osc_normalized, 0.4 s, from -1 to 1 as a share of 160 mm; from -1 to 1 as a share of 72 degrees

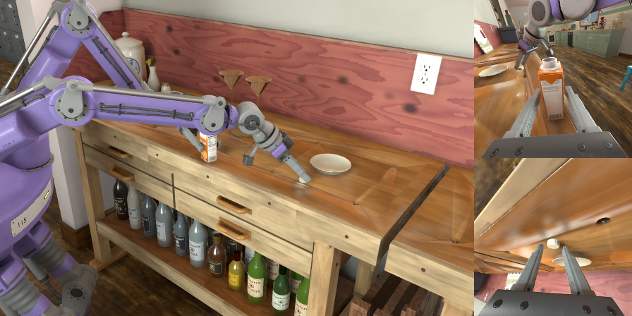R 807 37 903, 65 16 -74, -24 97 0, 39. L 531 147 929, 57 -78 -26, -80 -59 0, 50. Camera 673 -1010 1473, -4 89 -45, 100 5 1

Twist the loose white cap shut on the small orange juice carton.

[0.011, 0.000, -0.040, 0.000, 0.000, 0.000, 0.12, 0.037, -0.054, -0.020, 0.000, 0.000, -0.003, -0.10]
